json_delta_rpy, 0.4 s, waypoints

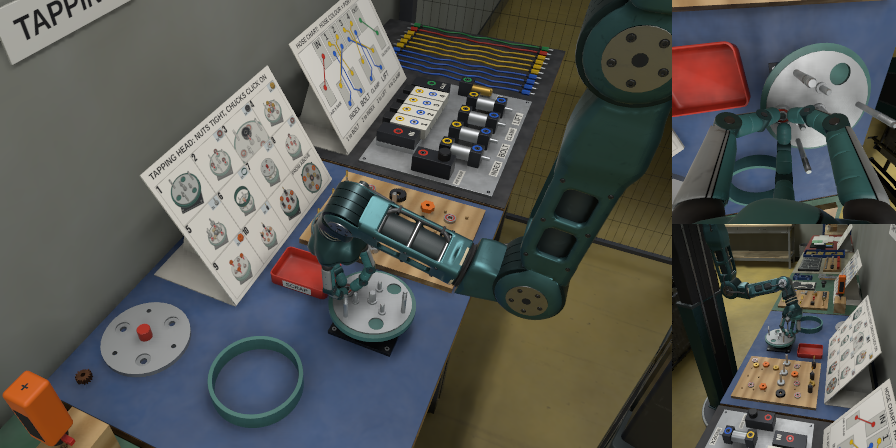R 400 35 62, -11 -9 -99, -94 34 7, 11, tips 0 -14 151, 12 7 151, -11 7 151. Base. Camera -31 573 846, 47 -56 -68, -77 -64 -1

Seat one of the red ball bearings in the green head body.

{"arm": {"position": {"x": 1.3, "y": 2.2, "z": -2.6}, "rotation": {"roll": 0.0, "pitch": -0.1, "yaw": 0.0}, "grip": 0.00, "thumb": {"thumb_x": 0.0, "thumb_y": 8.6, "thumb_z": -4.4}, "index": {"index_x": -12.5, "index_y": -7.0, "index_z": -7.6}, "middle": {"middle_x": 12.4, "middle_y": -7.0, "middle_z": -7.6}}, "base": {"forward": 0.2, "left": 0.0, "turn_left": 0.0}}
